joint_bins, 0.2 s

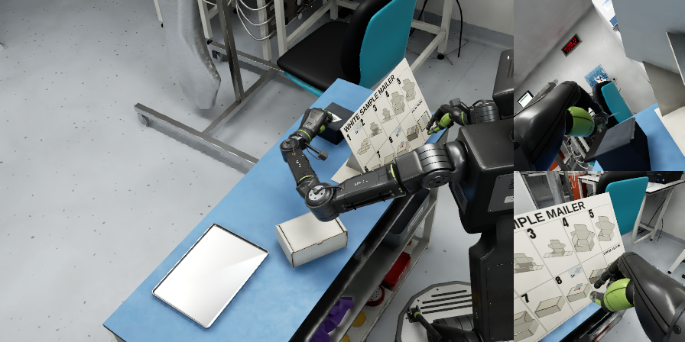R joints 67 21 -85 127 22 -82 123, 391 94 172, 7 62 -78, 99 -12 0, 0, tips 15 37 125, 16 57 125, 6 43 74, -10 40 66, -22 39 59. L joints 11 64 -16 74 -16 49 77, 526 405 156, 60 -52 -61, -46 40 -79, 0, tips 16 -44 124, 19 -53 126, 6 -45 62, -10 -43 56, -22 -42 51. Torso joints 455. Base. Camera -999 680 1593, 68 0 -73, -11 -99 -11

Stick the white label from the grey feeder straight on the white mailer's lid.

128 126 128 129 127 125 129 0 128 128 128 128 128 128 128 128 128 128 128 128 128 128 128 125 129 130 128 130 129 127 1 128 128 128 128 128 128 128 128 128 128 128 128 128 128 128 128 119 136 129
